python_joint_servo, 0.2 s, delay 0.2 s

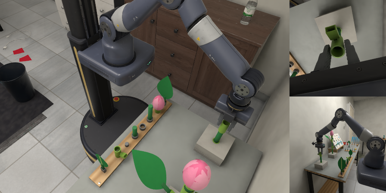R joints 5 55 62 0 62 -96, 628 -51 186, 1 0 -100, 100 0 1, 31. Torso joints 544. Base. Camera 641 -575 850, -38 52 -77, 79 61 2
arm.servo_j([0.091, 0.967, 1.079, 0.005, 1.088, -1.667])
arm.gripper.move(0.031)
torso.move(0.544)
base.move(0.000, 0.000, 0.000)

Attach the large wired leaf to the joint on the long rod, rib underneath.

arm.servo_j([0.091, 0.970, 1.083, 0.004, 1.081, -1.667])
arm.gripper.move(0.041)
